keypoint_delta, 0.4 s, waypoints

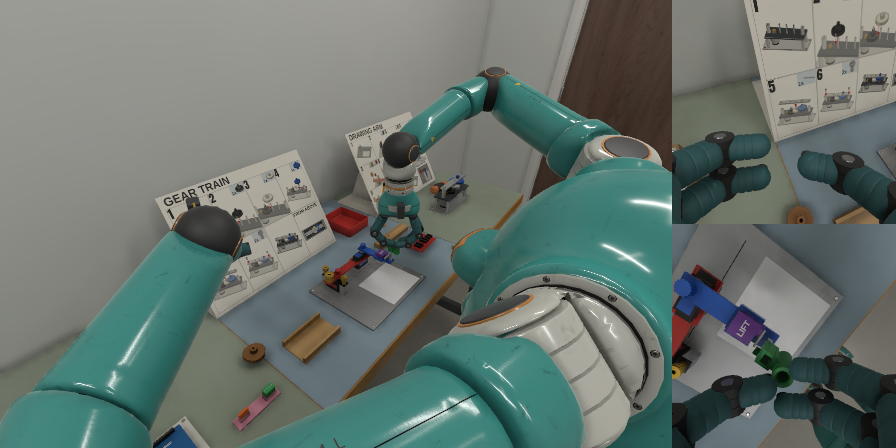R 136 456 665, 5 100 2, 100 -5 -4, 2, tips 0 -13 130, 12 11 132, -12 1 127. L -224 356 478, -33 65 68, 90 0 44, 17, tips 0 18 129, 12 -17 131, -12 -16 130. Base. Camera 589, -1 51 86, 100 2 0

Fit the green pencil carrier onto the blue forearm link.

R506507497494499505485501506t500507496i500488492m500500500 L500500500504500502496500498t500500500i500500500m500500500
